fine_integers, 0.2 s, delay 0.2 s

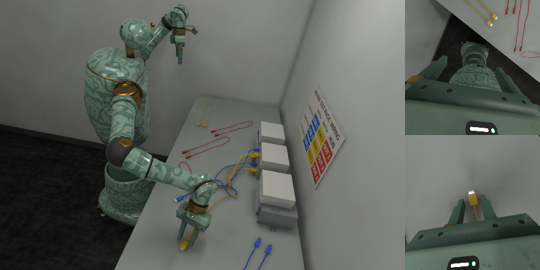R 282 -713 29, -32 -38 -87, -77 64 0, 36. L 333 105 393, 0 0 -100, 0 -100 0, 110. Base. Camera 215 -1102 793, 18 78 -60, 98 -18 7
28212,-71312,2880,11229,-24040,2957,3572,33290,10491,39349,31404,19,-35,11000,0,0,0

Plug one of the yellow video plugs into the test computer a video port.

28216,-71200,1634,11263,-24048,2980,3572,33302,10526,39343,31402,20,-35,11000,-7,0,-2
